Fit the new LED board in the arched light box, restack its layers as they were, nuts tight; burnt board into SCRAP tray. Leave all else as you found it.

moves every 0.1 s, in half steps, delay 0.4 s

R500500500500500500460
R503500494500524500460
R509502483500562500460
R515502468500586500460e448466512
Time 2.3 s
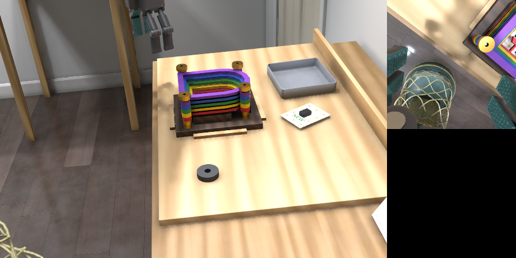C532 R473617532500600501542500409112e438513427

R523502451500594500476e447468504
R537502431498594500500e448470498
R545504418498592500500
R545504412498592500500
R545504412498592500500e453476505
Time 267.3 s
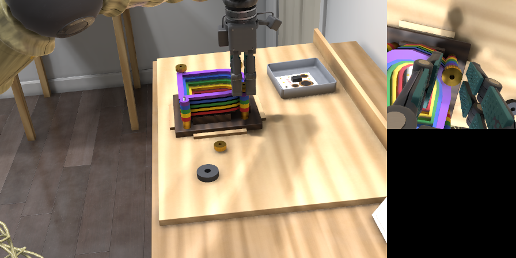C532 R523630498500600500508500400036e462543399

R500500502500394500500e516536484
R500498502500392500500
R500500500500392500500e514534488
R498500502500394500500
R498500500500394500500e514532490
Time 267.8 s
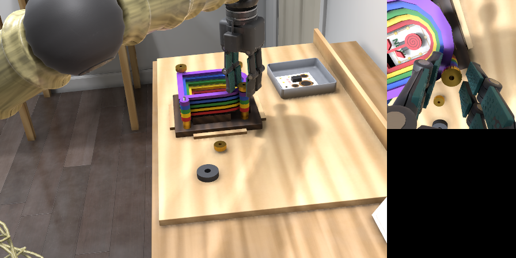C532 R523630498500600500588500453036e467553394

R500498502500392500500
R500500500500392500500e513528494
R500500502500394500500
R498500500500394500500e511528494
R498498500500392500500
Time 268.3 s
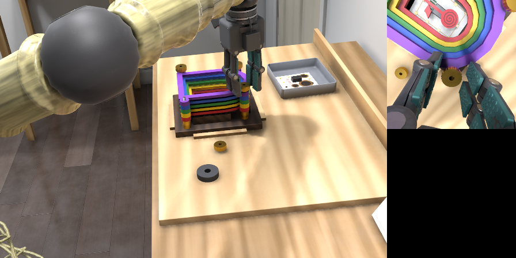C532 R523630498500600500587500549036e470561390

R500500500500396500477e508524497
R500498502500424500500
R500500502500464500500
R498498502500522500500
R498498502500572500500e495486503
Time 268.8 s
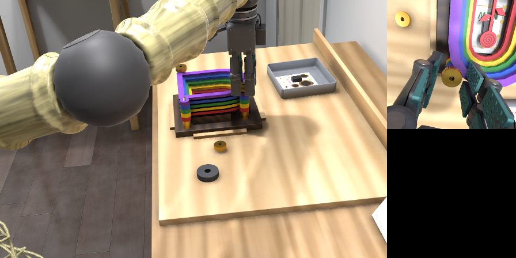C532 R523630497500600500506500600036e473568388

R498498502500598500500
R498498502500606500500e493478505
R498498502500606500500
R498498502500604500500e491478507
R498498502500604500500
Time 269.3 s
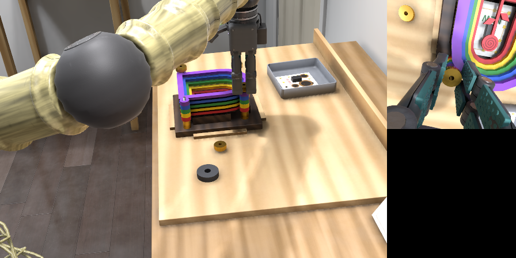C532 R523630498500600500515500599023e473569388

R498500502500604500500e491474509
R498500502500606500500
R498500502500606500500e488472510
R498500502500608500500
R498500502500608500500e488472512
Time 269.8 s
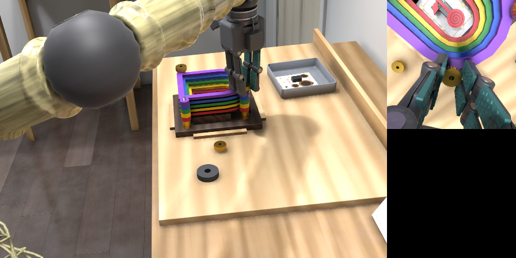C532 R523630498500600501590500543022e471562390

R498500502500610500500
R498500502500610500500e486466516
R498500502500610500500
R498500502500610500500e483464520
R498500502500610500500
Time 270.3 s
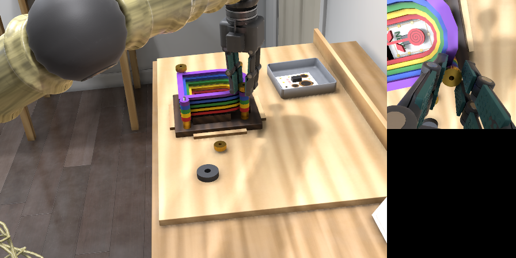C532 R523630498500600500585500447022e467554393

R498500502500608500500e480462525
R498500502500610500500
R498500500500614500500e475458531
R498500500500614500500
R498500500500614500500e472454540
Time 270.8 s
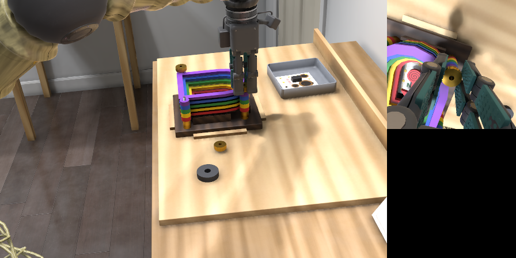C532 R523630498500600500499500400022e463544398

R498500502500616500500
R498502502498620500500e466450554
R498502500498622502500
R498500502500622500500e460452565
R498500500498594500500
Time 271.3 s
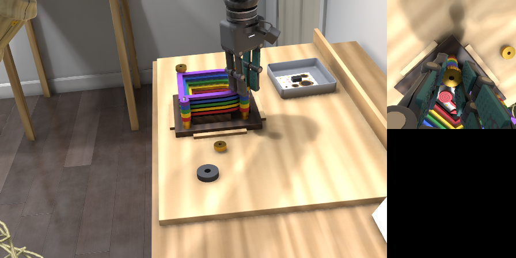C532 R523630498500600501413501451022e456532407

R498500502498548500500
hold
hold
R498500502500506500518
hold
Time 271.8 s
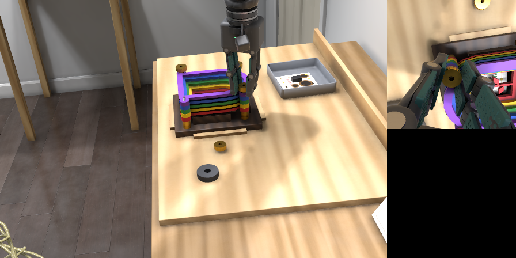C532 R523630498500600500408500540022e447521421

hold
hold
R500496500500500500500
R500484500500492500500
R498472498500476500510e500502474
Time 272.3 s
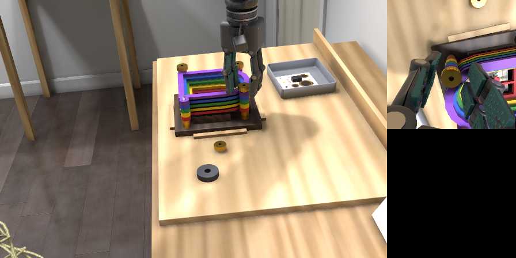C532 R523630498500600500410500543040e446520422

R492464489500442500500e506514444
R485466476500410500500e510524419
R478478460500396500500e510532406
R471490453500394500500e509540400
R469498451500394502500e508546402
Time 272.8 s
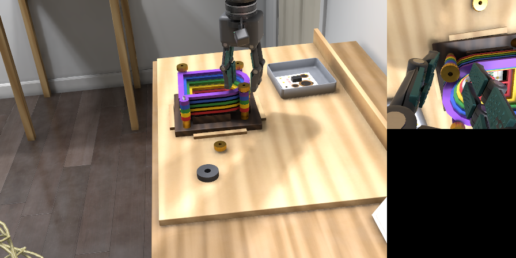C532 R523626497500600500405500531051e446520420

R469500451500392502500e508548406
R469504451500394500500e505550410
R469510453500394500500e506556416
R472524457500394502500e511560427
R477538464498394502500e515562438
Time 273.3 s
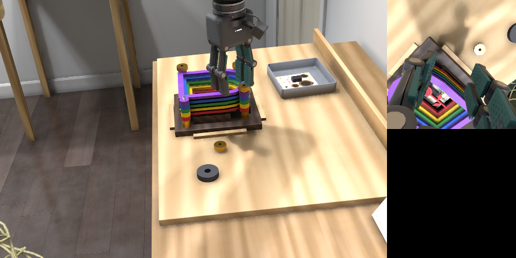C532 R516622486500600500421500439050e448529396

R485548478498394500500e521562455
R490550486500392500500e523560467
R495544495500392502500e523552479
R498534500500404502500e520542487
R500518502500442500500e513524494
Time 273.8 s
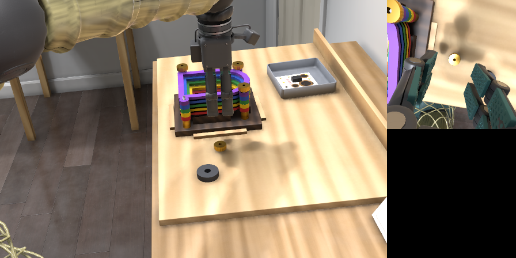C532 R509629475500600500508500400050e450544374

hold
hold
hold
R500512500
R500526500
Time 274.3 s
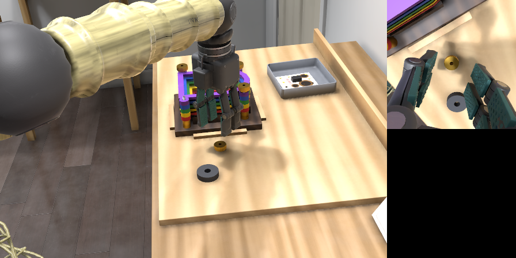C532 R508638473500600500575500433050e455556368

R498538500
R500544502
R500540500e512516504
R500532500e510514501
R498526500e508510503
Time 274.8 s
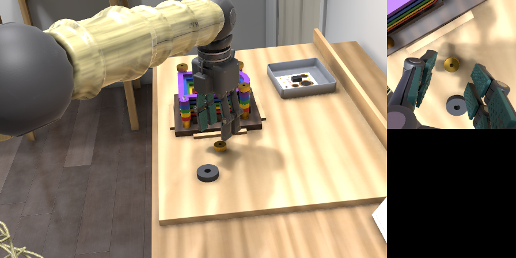C532 R508641473500600500574500433050e456557368

R498522502e506508503
R498514502
hold
hold
R500498500500500500460
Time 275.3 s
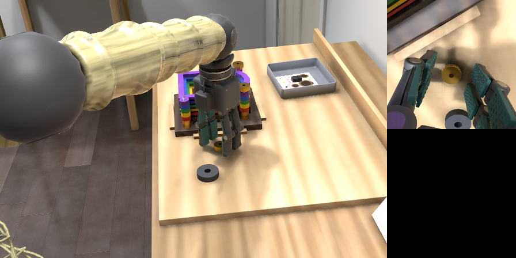C532 R508651473500600500574500433050e458560369

R500500500498500500460
R500500500498500500460
R500500502500500500468
hold
hold
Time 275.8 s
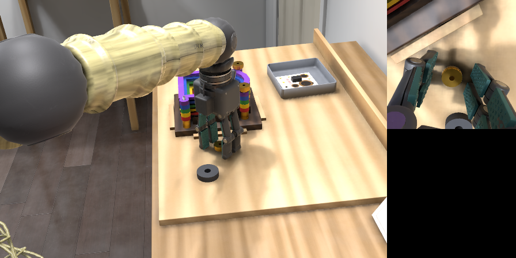C532 R508652473500600500574500433042e459561369

hold
hold
R498486502500492500500
R498470502500478500500
R500450500500446500500e494502487
R500438500500416500500e494508485
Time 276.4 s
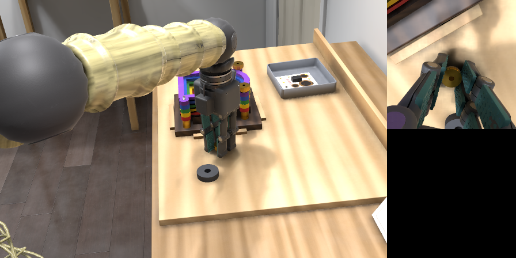C532 R508652473500600500574500433022e459560370

R500432500500402500500e496508487
R500430502500400500500e497506492
R497428506498398500500e499502496
R491430509498394500500
R481434519500392500500e503498507
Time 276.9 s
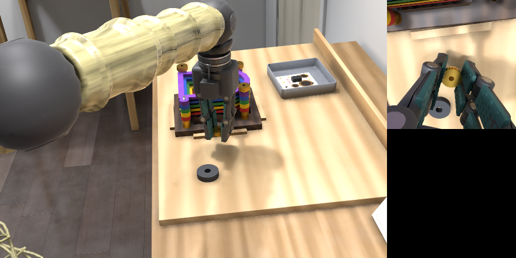C532 R508641473500600500597500474022e457561367

R471442532500394502500e506496513
R459460543500394502500e513496522
R452476550500394500500e517500525
R450490553500392500500e518500527
R450498551500392502500e520502529
